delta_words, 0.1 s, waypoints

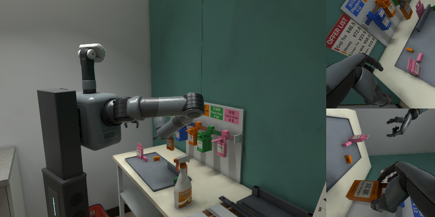R 29 440 1371, 58 70 43, -49 -12 86, 31, tips 16 13 124, 26 75 125, 6 45 63, -14 43 56. L -243 434 1628, -1 98 18, -100 0 -6, 43, tips 16 -6 124, 27 -87 125, 6 -44 75, -13 -40 66. Base. Camera 667, 0 18 98, 100 2 0

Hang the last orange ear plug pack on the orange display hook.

R right 46 up 15 near 17 cw 1 close 15t501511499i499489498m500500500r500500500 L right 1 cw 1 open 1t500501500i500500500m500500499r500500500 B500500500
